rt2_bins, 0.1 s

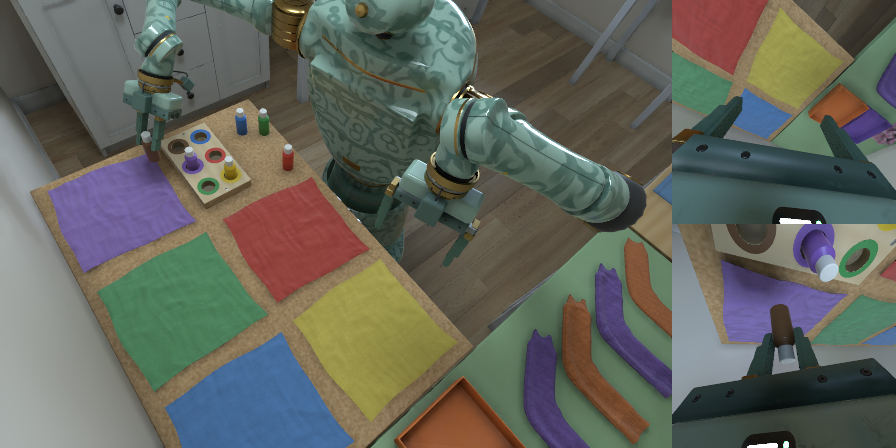R 521 -333 905, 52 11 -84, -21 98 0, 28. L 472 279 1084, 21 2 -98, -8 100 0, 110. Base. Camera 841 314 1636, -48 -23 -85, -58 81 11

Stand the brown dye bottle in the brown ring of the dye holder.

0 113 124 128 128 128 128 199 128 128 128 128 128 128 0 128 128 128
